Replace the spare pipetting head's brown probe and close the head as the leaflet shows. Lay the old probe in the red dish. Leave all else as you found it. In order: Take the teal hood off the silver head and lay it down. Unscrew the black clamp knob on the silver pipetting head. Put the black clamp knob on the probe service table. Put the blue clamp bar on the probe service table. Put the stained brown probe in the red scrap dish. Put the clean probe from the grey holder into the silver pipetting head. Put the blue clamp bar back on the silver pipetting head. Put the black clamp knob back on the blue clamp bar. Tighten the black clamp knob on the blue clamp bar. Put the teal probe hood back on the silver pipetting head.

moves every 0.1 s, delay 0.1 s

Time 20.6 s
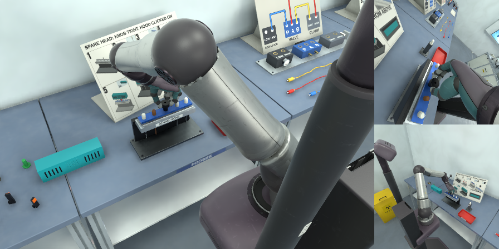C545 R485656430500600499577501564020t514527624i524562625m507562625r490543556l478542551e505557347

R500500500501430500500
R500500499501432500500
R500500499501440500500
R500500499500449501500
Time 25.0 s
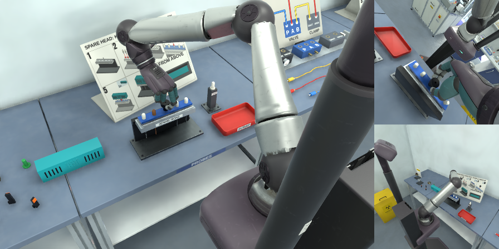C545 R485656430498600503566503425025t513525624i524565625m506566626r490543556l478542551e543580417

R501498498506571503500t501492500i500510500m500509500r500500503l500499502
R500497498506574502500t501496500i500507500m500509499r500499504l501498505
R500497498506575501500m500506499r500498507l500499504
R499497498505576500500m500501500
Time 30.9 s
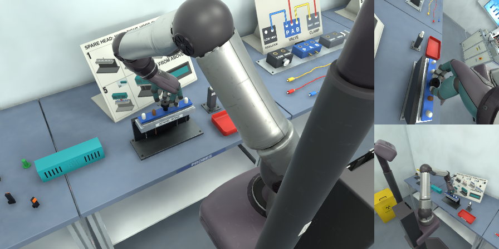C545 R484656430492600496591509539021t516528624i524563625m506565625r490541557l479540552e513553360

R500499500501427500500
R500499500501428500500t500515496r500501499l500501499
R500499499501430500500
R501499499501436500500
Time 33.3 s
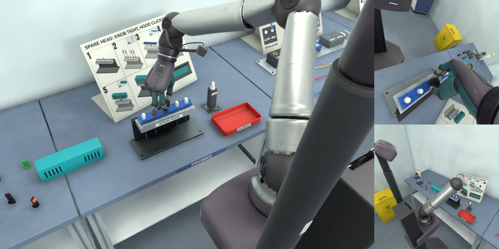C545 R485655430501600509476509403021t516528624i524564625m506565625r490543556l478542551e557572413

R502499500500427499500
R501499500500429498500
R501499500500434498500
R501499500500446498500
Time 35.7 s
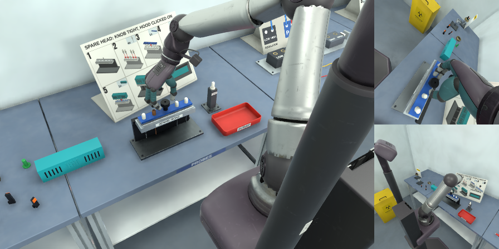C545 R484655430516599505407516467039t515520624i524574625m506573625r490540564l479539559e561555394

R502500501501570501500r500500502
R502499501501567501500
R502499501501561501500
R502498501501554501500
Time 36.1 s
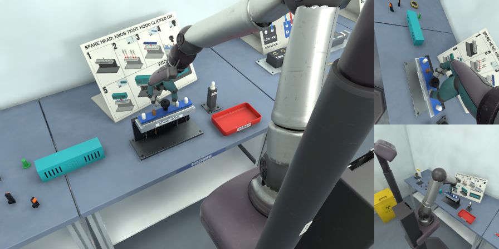C545 R484655430514599492412516544039t515520624i524574625m506573625r490540566l478539559e553546376

R502498500501548500500
R502498500501546500500
R501498500501546500500
R502498500501546500500
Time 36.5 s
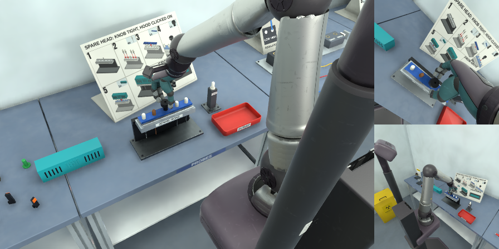C545 R484655430507599486450516585039t515520624i524574625m506573625r490540566l478539559e543544364

R502499499501548499500
R503499500501553499500
R503499500501559499500
R503499500501565499500
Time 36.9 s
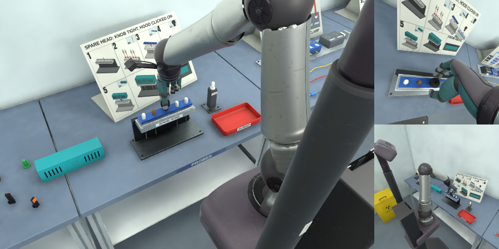C545 R484655430497599484508517598039t515520624i524574625m506573625r490540566l478539559e533545359

R503499499500570498500e462514505
R503499499500572498500
R503500498500573498500
R503500498501573497500
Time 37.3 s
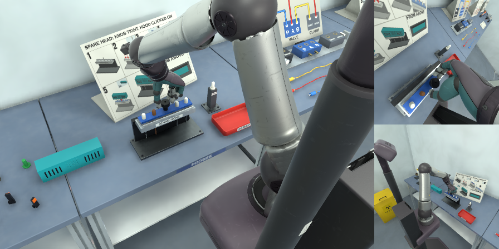C545 R484655431486599491579516559039t515520624i524574625m506573625r490540566l478539559e520550361

R502501496500573496500
R501501497499573496500
R501501497498573497500
R501500498498571497500
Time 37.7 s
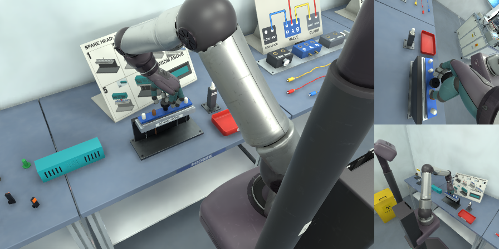C545 R484655430488599504596513477039t515520624i524574625m506573625r490540566l478539559e508559368

R501500498497566497500
R501500499497553498500
R501500499497538499500e492512512
R502500499498521500500
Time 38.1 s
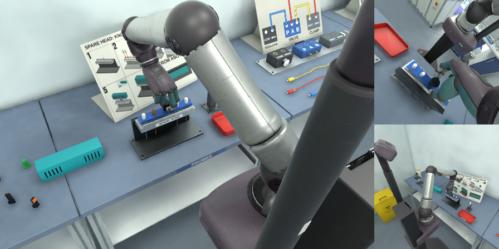C545 R484655430495600508561509421039t515520624i524574625m506573625r490540566l478539559e504565375

hold
R501499499500503500500
hold
hold
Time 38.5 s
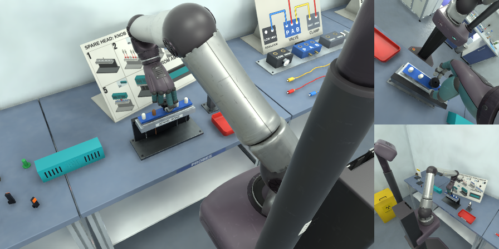C545 R484655430495600508554509416039t515520624i524574625m506573625r490540566l478539559e503565375

hold
Rt500505500i500495500m500495500
hold
Rt500505500i500495500m500495500
Rt500504500i500495500m500495500
Rt500504500i500495500m500495500
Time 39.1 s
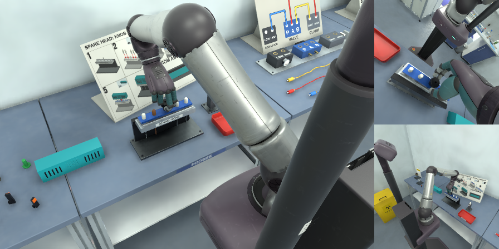C545 R484655430495600508554509417028t515525624i524568625m506568625r490540566l478539559e503565375

Rt500504500i500495500m500495500
Rt500500499i500499500m500499500
Rt501506499i499497499m500497499r500500499
Rt501512497i499494498m500495498r500500497l501500498
Rt501516496i499492498m500493497
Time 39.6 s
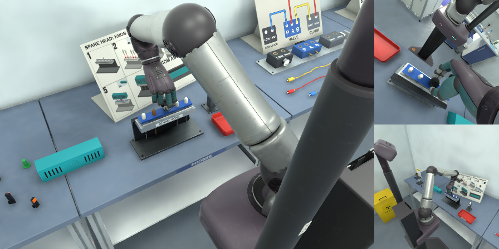C545 R484655430495600507554509417023t515528624i524566625m506565626r490540565l479539559e503565375

R502500500500496500500i499492498m500493497r500500497l501501497
R502500500500489500500t501515496i499491498m500492497r500500497
R502500500500475500500l501500497
R502500500500458501500t502515496r500500497l500500498
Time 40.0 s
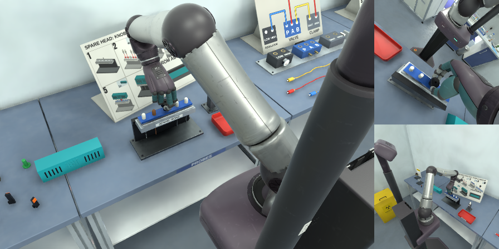C545 R484655430494600507564509424021t515528624i524565626m506565625r490540561l479540556e503565375

R502500500500443501500l500500498
R502499501500434500500r500501497l500500498
R502499501501429500500
R501499501501427500500r500501498l500501498
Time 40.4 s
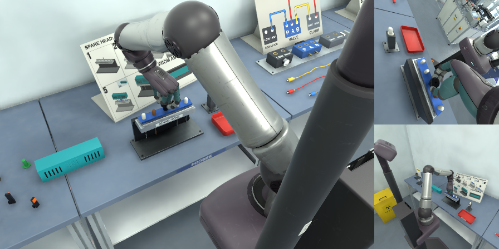C545 R484655430491600501599509486021t515528624i524565626m506564625r490541558l479539553e506560367

R501499501501427500500
R501500501501427499500
R500500501501427499500r500501499l500501499
R500499501501426500500
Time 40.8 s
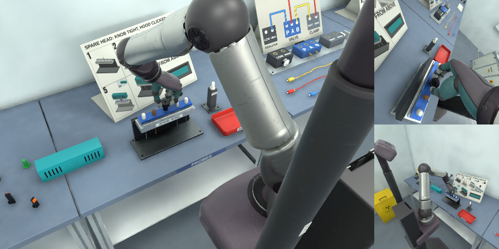C545 R485655430493600494574509567021t515527624i524564625m506564625r490541557l478541552e517551358

R500499500500427500500
R500500499500430501500r499501499
R499500499501436501500
R500499499501447501500
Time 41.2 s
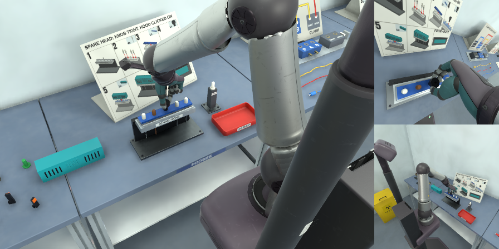C545 R485655430500600490500510600021t515528624i524565626m506564625r490543556l478541551e533544357

R500500499501456501500
R500500499501462500500
R500500499500465500500
R501500499500466500500
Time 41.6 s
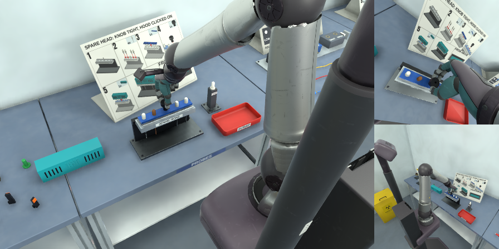C545 R484655430505600492452509587021t515528624i524565626m506564625r490543556l478541551e542543361

R501500499500467501500
R501500499500467501500
R501500499500467501500e528506528
R501500498499462500500
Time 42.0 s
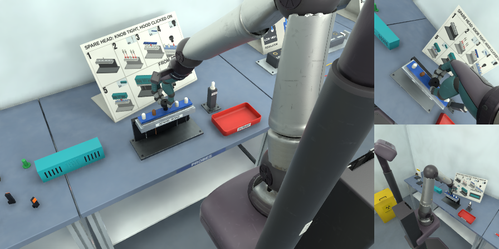C545 R484655430507600495422509562021t515528624i524565626m506564625r490543556l478541551e551544370

R501500498499455500500
R501500498499447501500
R501500498499439501500
R501499498499432501500
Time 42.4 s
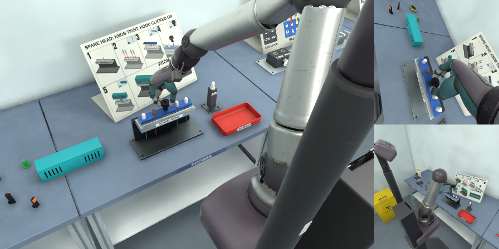C545 R484655430510600500401509509021t515528624i524565626m506564625r490543556l478541551e562550385

R501499498499428501500
R502500498499426501500
R502500498499426500500
R502500499499426500500
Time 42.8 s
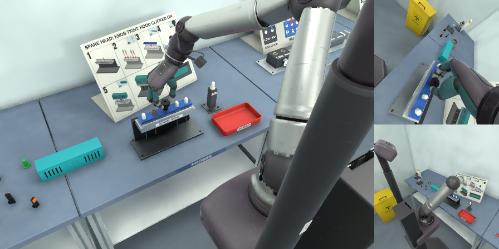C545 R484655430506600507429509430021t515528624i524565626m506564625r490543556l478541551e565564405

R503500499500427499500
R503500499500427499500
R503500499500427499500
R503500500500427499500
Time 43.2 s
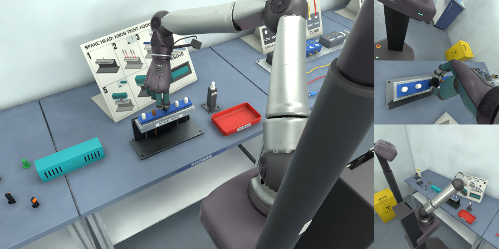C545 R484655430498600509509509401021t515528624i524565626m506564625r490543556l478541551e554575415

R502500500500429499500
R502500500500434499500
R502500501500447499500
R502499501500462499500
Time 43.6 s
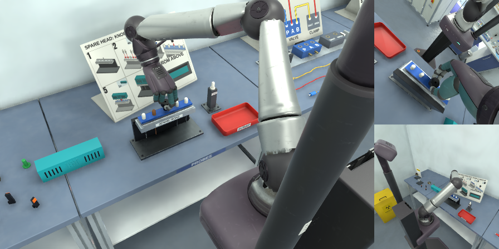C545 R484655430493600505577509436021t515528624i524565626m506564625r490543556l478541551e545578416

R502499500500478500500
hold
R501500500
hold
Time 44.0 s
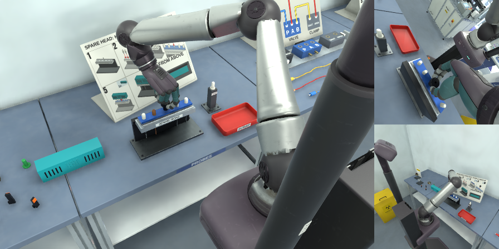C545 R484655430492600504588509452021t515528624i524565626m506564625r490543556l478541551e544578416

hold
R501500500501509500500t501508498i499496499m500497499
R501499500501519501500t500499500i500499500m500499500
R501499499501537501500t500498500i500502500m500502500
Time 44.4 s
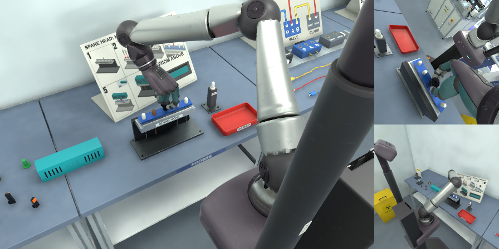C545 R484655430493600505583509445023t514527624i524565626m506565625r490543556l478541551e544578416

R501499499502552502500t501496500i500504500m500504500e519498502
R501499499502564502500t501493500i500509500m500508500r500499502l500499501
R501498499502570502500i500507500m500508500r501497503l501497503
R500498498502573501500t500497500m500505500r500498506l501498505
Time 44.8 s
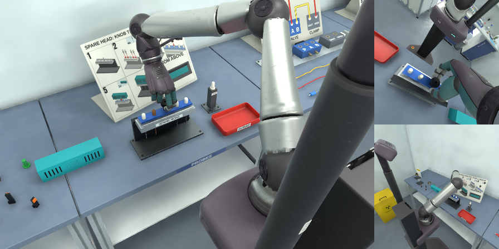C545 R485655430497599512531512406037t515521624i524573626m507572626r490541558l478540552e551576415

R499497498502575501500m500501500r500499504l501499503
R499498498502575500500r500500503l500500502
R499498499502575500500i500499500r500500502l500500502
R499498500501575500500r500500502
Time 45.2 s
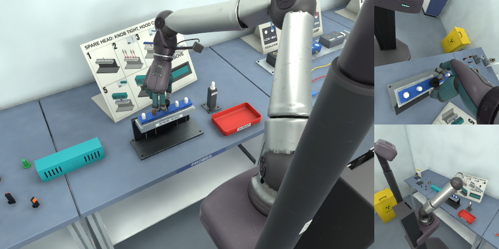C545 R484655430509599513448516416038t515520624i524574626m507574626r490540562l478539556e561566407

R499498501500575501500r500500502
R500499501500575501500r500500502l501500502
R501499501500574501500r500500502
R501499501501571501500r500500502
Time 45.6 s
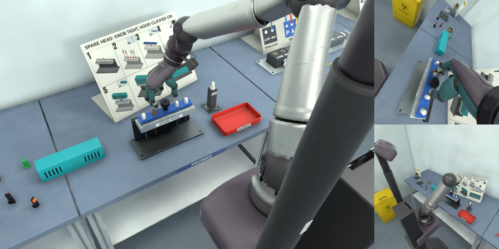C545 R484655430517599502402517487038t515520624i524573626m507574626r490540565l479539559e562553391

R501499501501568501500l500500501
R501499501501562501500
R501498501501555501500
R501497501501550501500
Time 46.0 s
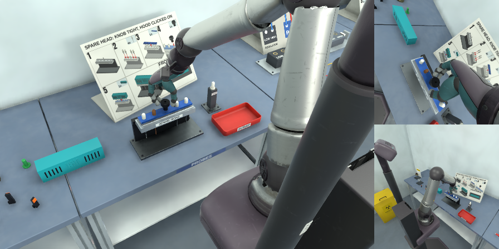C545 R485655430514599490419517557038t515520624i524573626m507574626r490540566l479539559e551545373

R501497501501548501500
R502497500501547501500
R502498500501546501500
R502498500501548500500
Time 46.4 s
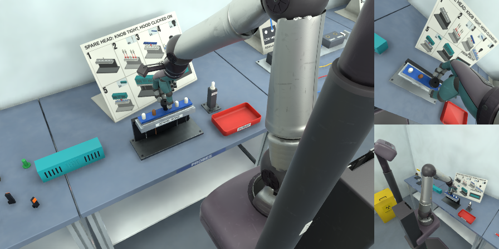C545 R484655430506599484461517591038t515520624i524573626m507574626r490540566l479539559e541543363

R502499500501554500500
R502499500501560499500
R502499500501567499500e467511501
R503499500501571499500
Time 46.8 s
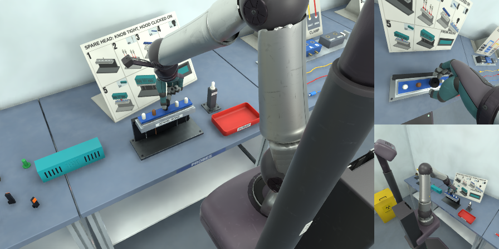C545 R484655430495599484527517595038t515520624i524573626m507574626r490540566l479539559e531545360

R503500499502573498500
R502500498502573497500
R501500497502573496500
R501501497501574494500
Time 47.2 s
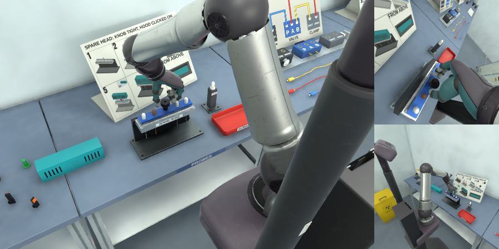C545 R485654431488599495590513541038t515520624i524573626m507574626r490540566l479539559e517552364

R500501497500574493500
R500501497498573493500
R500501498497571494500
R500501499496566495500
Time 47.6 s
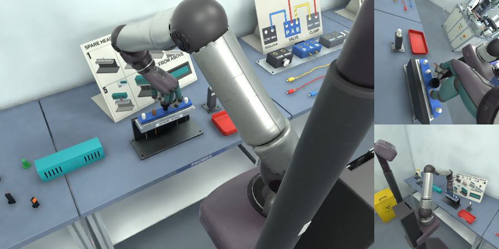C545 R485655430495600503590505457038t515520624i524573626m507574626r490540566l479539559e506563373

R500501500496553497500
R500500500496538498500e488517514
R501500499497522500500
R501500499e491508499
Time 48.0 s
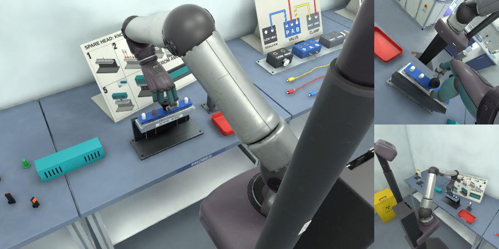C545 R484655430500600500557500418038t515520624i524573626m507574626r490540566l479539559e502568379

hold
R501500500500501500500
R501499500
hold
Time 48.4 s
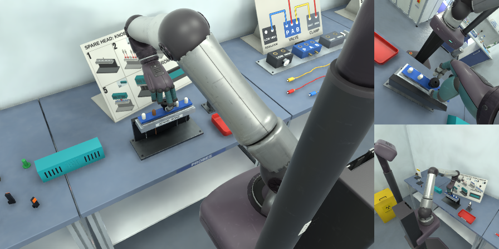C545 R484655430500600500555500416038t515520624i524573626m507574626r490540566l479539559e501570379

hold
Rt500505500i500494500m500494500
hold
Ri500493500m500494500
Rt500504500i499493500m500494500
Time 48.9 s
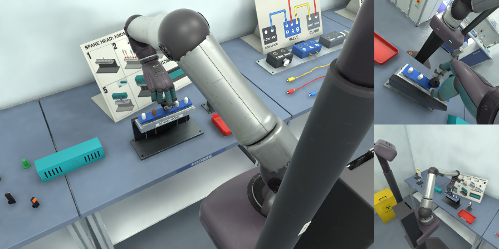C545 R484655430500600500555500416028t515525624i524567626m506568626r490540566l479539559e501569379

Rt500504500i500494500m500494500
Rt500504500i500499499m500499499
Rt500502500i499496499m500498499
Rt501507498i499494498m500495498r500500499l500501499
Rt501511497i499491498m499492498r500500497l501500497
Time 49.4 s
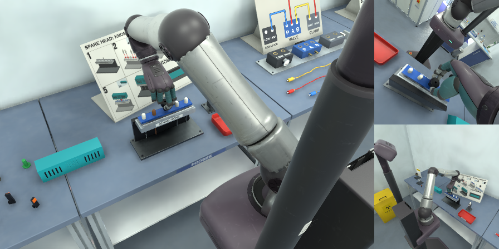C545 R484655430500600500555500416023t515527625i524565626m507566626r490540566l479539559e501570379

Rt501512496i499491497m499492497
R501499500500496500500t501512497r500500497l501500497
R501499500500490500500i498492498r500500497l501500497
R501499499500476501500
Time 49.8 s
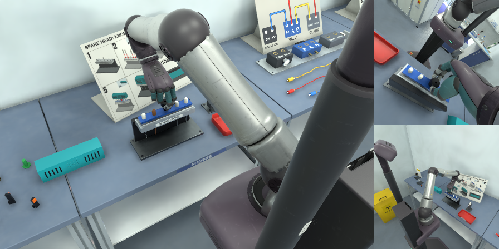C545 R484655430500600500558500419021t515528624i524563625m506565625r490540562l479539556e500570378

R501499499500460501500r500500497l500500498
R501499499500445501500
R501499499501436500500r500501497l500501498
R501499500501430500500
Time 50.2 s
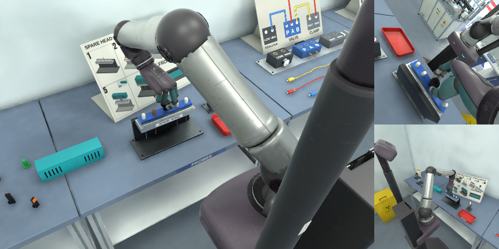C545 R485655430499600500592501462021t516527624i524563626m506564625r490540559l479539553e501566371

R501499500501428499500
R501499500500427499500t499512497r499501498l500501499
R501499499501427499500
R501499499501428500500
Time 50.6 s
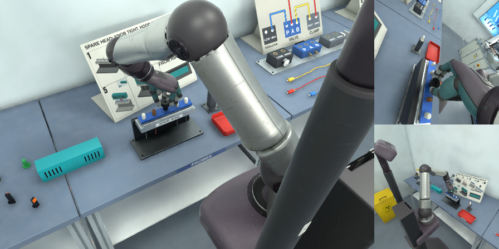C545 R485655430499600500590501544021t515527624i524563626m506564625r490541557l479541552e510555359

R501499499501428500500m500495498r500502499l500501499
R501499499500428500500
R501499498500427500500
R501499498501435500500
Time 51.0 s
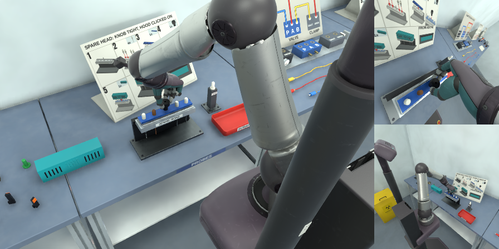C545 R484655430500600499525501597021t515527624i524562626m506564625r490543556l478542551e527546354

R502499498501447500500
R502499498501459500500
R502500498500465501500
R502500499500468501500
